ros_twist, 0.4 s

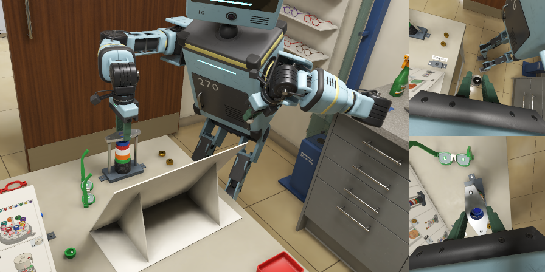R 583 -73 163, -1 -1 -100, -37 -93 1, 43. L 316 236 242, -20 -49 -85, -93 36 1, 23. Base. Camera 1400 677 888, -74 -41 -54, -55 83 12

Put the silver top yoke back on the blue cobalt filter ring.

right_twist: {linear: {x: -0.001, y: -0.004, z: -0.009}, angular: {x: 0.00, y: 0.00, z: 0.00}}
right_gripper: {position: 0.032}
left_twist: {linear: {x: 0.000, y: 0.000, z: 0.000}, angular: {x: 0.00, y: 0.00, z: 0.00}}
left_gripper: {position: 0.014}
cmd_vel: {linear: {x: 0.000, y: 0.000}, angular: {z: 0.000}}
